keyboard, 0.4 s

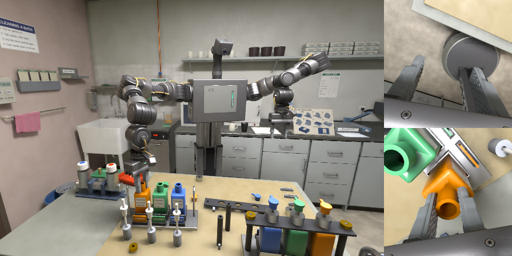R -194 402 648, 0 100 0, -54 0 -84, 26. L 461 291 965, 0 100 0, -100 0 -2, 60. Base. Camera 553, 0 25 97, 100 0 0

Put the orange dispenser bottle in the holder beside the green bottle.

R> z12
